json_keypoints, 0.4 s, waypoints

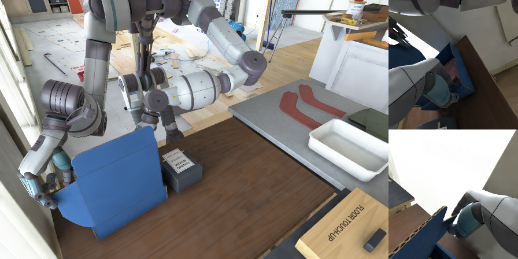R 628 -574 228, 33 4 -94, 33 -94 8, 11, tips 21 37 153, 23 81 155, 8 54 92. L 484 -299 63, 24 5 -97, -20 98 0, 0, tips 22 -42 153, 26 -66 155, 9 -56 79. Base. Camera 1116 -518 736, -63 47 -61, 58 82 3
{"right": {"points": [588.4, -579.1, 341.5, 623.2, -559.5, 227.3, 633.5, -588.4, 229.6], "thumb": [20.5, 36.5, 153.1], "index": [23.4, 81.0, 155.0], "middle": [8.4, 54.3, 92.3]}, "left": {"points": [455.3, -304.4, 179.1, 481.8, -288.9, 62.7, 485.8, -308.5, 62.7], "thumb": [21.7, -41.6, 152.8], "index": [25.7, -66.2, 154.7], "middle": [8.7, -56.1, 78.5]}, "base": [0.0, 0.0, 0.000]}

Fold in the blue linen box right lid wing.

{"right": {"points": [604.3, -589.2, 343.4, 633.3, -567.7, 228.0, 646.6, -594.5, 230.3], "thumb": [21.4, 36.5, 153.1], "index": [23.4, 80.0, 155.0], "middle": [8.4, 54.2, 92.6]}, "left": {"points": [454.6, -304.3, 174.1, 480.9, -288.5, 57.7, 484.9, -308.2, 57.6], "thumb": [24.9, -51.3, 150.6], "index": [26.7, -56.3, 151.6], "middle": [8.7, -56.1, 78.4]}, "base": [0.1, 0.0, 0.000]}
